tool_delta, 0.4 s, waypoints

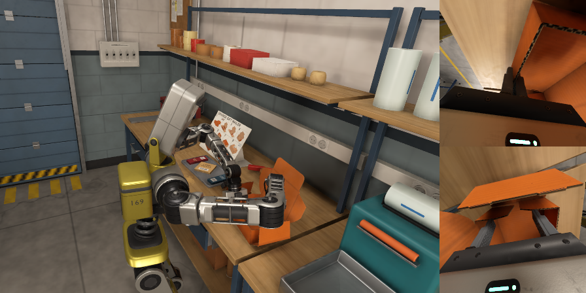R 274 796 1011, 3 100 0, -92 3 -39, 79. L 139 838 1105, 15 92 -35, 92 -1 38, 3. Base. Camera 890, 3 41 91, 100 -7 0

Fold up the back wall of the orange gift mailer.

R501506519494500500501 L504503510500501498497 B500500500
